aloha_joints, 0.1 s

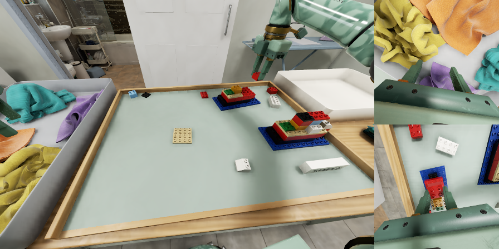R joints 127 48 -98 62 -127 129 56, 617 -409 135, 0 1 -100, -100 -4 0, 30. L joints 121 58 -87 87 146 -133 13, 560 376 116, 0 0 -100, 91 41 0, 69. Torso joints 180. Base. Head -14 46. Camera 219 -20 352, 67 -17 -72, -25 -97 0
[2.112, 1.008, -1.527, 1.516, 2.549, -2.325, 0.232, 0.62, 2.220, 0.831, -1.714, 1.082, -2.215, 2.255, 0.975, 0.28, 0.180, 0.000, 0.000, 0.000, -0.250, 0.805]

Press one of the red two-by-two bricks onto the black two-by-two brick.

[2.112, 1.008, -1.527, 1.516, 2.550, -2.326, 0.233, 0.62, 2.156, 0.840, -1.702, 1.025, -2.214, 2.180, 0.969, 0.19, 0.180, 0.000, 0.000, 0.000, -0.250, 0.805]
